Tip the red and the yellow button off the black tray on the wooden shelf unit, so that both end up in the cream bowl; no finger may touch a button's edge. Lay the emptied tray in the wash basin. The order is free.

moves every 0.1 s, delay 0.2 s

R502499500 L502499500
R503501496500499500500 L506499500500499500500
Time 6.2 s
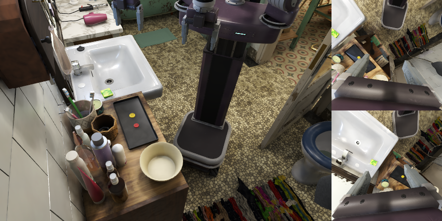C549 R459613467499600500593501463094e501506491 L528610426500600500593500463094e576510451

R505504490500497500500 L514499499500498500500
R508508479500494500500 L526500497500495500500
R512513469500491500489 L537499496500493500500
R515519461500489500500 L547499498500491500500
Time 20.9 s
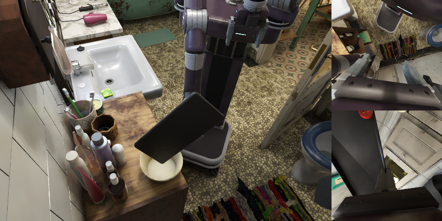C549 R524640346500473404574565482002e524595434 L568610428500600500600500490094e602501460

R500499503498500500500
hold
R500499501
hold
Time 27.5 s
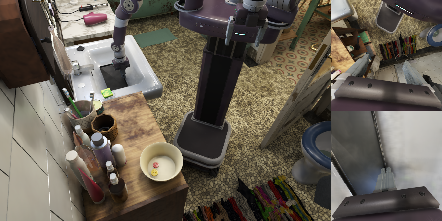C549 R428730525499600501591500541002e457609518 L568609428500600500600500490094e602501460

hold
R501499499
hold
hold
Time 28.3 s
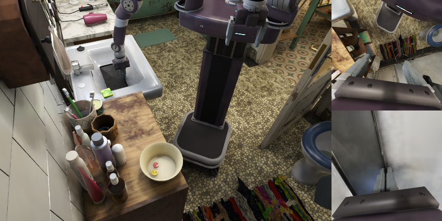C549 R429730525500600500591500541026e457608519 L568610428500600500600500490094e602501460

hold
R501493500
R501485500
R501474500
R501462499500500500511
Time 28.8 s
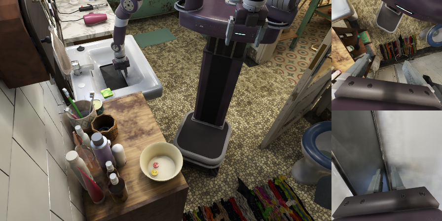C549 R429728525500600500591500541026e456605519 L567610428500600500600500490094e602501460

R501453499
R501448500500500499535
R501445500
R501445500500500499528
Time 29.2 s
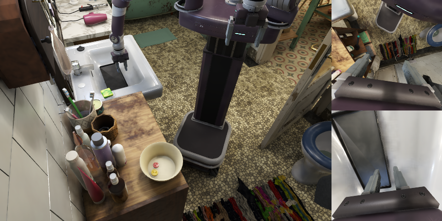C549 R428711525499600500591501541052e454585519 L568610428500600500600500490094e602501460

R501447500
R502449499
R501457499
R501469500
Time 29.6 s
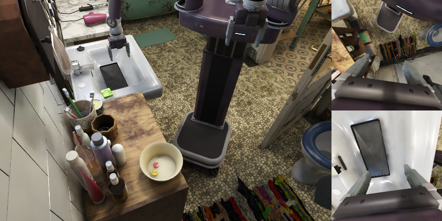C549 R428687525499600500591501541094e457563518 L568610428500600500600500490094e602501460

R501482500
R501493500
hold
hold
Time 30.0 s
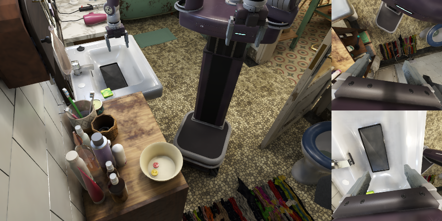C549 R429676525499600500591500541094e459556518 L568610428500600500600500490094e602501460

hold
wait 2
R501498499
hold
hold
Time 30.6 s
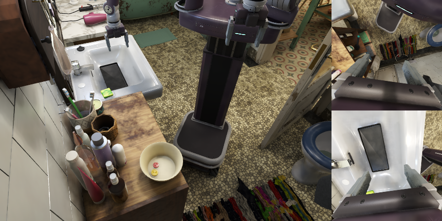C549 R429676525500600500591500541094e459556518 L568610428500600500600500490094e602501460

hold
hold
hold
hold
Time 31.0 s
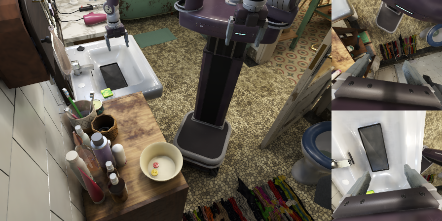C549 R429676525500600500591500541094e459555518 L568610428500600500600500490094e602501460

hold
hold
hold
hold
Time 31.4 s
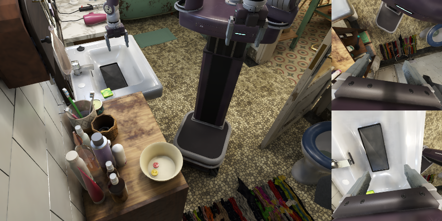C549 R429676525500600500591500541094e459555518 L568610428500600500600500490094e602501460

done
